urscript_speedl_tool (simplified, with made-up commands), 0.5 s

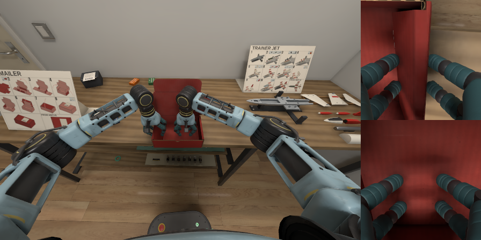R 25 505 375, 0 100 0, -100 0 0, 36, tips 18 -27 131, 19 25 131, -19 25 131, -19 -26 131. L -121 490 362, 9 100 1, -100 9 -2, 29, tips 19 14 130, 19 -31 131, -19 -32 131, -19 13 130. Base. Head -4 48. Camera 1343, 0 74 67, 100 0 0

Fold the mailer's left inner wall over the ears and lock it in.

right: speedl(in_tool([0.000, 0.000, 0.000, 0.00, 0.00, 0.00]), a=5)
right: rq_move(193)
right: set_thumb([0.000, 0.008, -0.001])
right: set_index([0.000, 0.000, 0.000])
right: set_middle([0.000, 0.000, 0.000])
right: set_ring([0.000, 0.000, 0.000])
left: speedl(in_tool([0.000, 0.005, 0.002, -0.04, 0.01, 0.00]), a=5)
left: rq_move(255)
left: set_thumb([0.000, -0.034, -0.020])
left: set_index([0.000, 0.041, -0.026])
left: set_middle([0.000, 0.042, -0.027])
left: set_ring([0.000, -0.040, -0.036])
set_base([0.000, 0.000, 0.000])
set_head([0.00, 0.00])
